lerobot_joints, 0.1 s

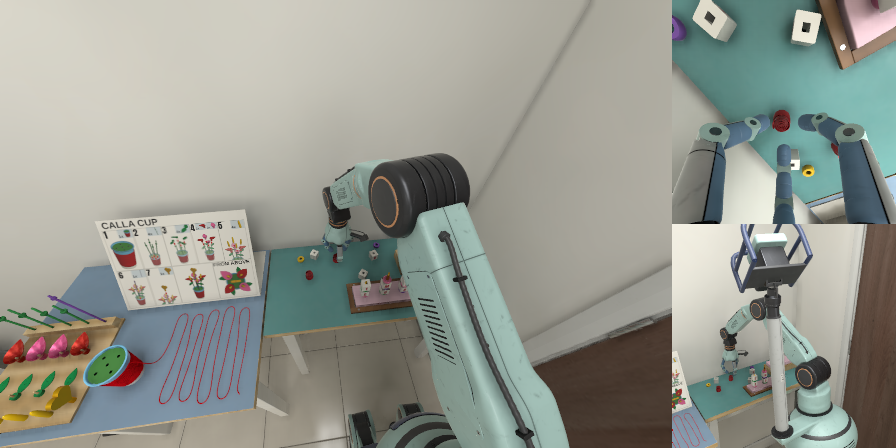R joints -13 42 84 -3 47 -104, 543 125 866, -1 -1 -100, -48 88 0, 38, tips 0 -27 146, 23 14 147, -24 14 147. Torso joints 272. Base. Camera 53 200 1523, 69 -9 -72, -13 -99 0
{"j1.pos": -12.6, "j2.pos": 41.9, "j3.pos": 84.1, "j4.pos": -2.7, "j5.pos": 46.8, "j6.pos": -104.2, "grip.pos": 27, "thumb_x.pos": 0.0, "thumb_y.pos": -27.2, "thumb_z.pos": 146.4, "index_x.pos": 23.4, "index_y.pos": 13.6, "index_z.pos": 146.6, "middle_x.pos": -23.6, "middle_y.pos": 13.6, "middle_z.pos": 146.6, "t1.pos": 272.0, "forward.pos": 0.0, "left.pos": 0.0, "turn_left.pos": 0.0}

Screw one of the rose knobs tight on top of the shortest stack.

{"j1.pos": -13.0, "j2.pos": 43.8, "j3.pos": 82.6, "j4.pos": -2.6, "j5.pos": 45.8, "j6.pos": -106.4, "grip.pos": 27, "thumb_x.pos": 0.0, "thumb_y.pos": -27.3, "thumb_z.pos": 146.4, "index_x.pos": 23.5, "index_y.pos": 13.3, "index_z.pos": 146.6, "middle_x.pos": -23.7, "middle_y.pos": 13.5, "middle_z.pos": 146.5, "t1.pos": 272.0, "forward.pos": -0.2, "left.pos": -0.2, "turn_left.pos": 0.0}
